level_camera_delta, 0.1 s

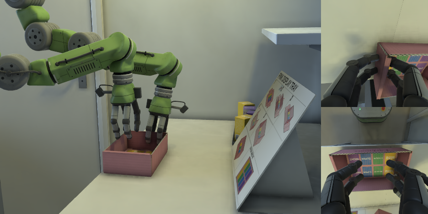R -109 308 1094, 4 100 2, 23 -3 97, 55, tips 19 -36 147, 18 35 147, -18 36 146, -18 -36 146. L -27 371 1190, -19 97 -12, -17 -16 -97, 3, tips 18 23 144, 18 4 141, -18 3 143, -18 22 144. Base. Camera 405, -1 21 98, 100 2 0

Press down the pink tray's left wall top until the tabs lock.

R502500514501500500501t500500500i500500500m500500501r500500501 L505502496500500501497t500480492i500528478m500536468r500465482 B500500500
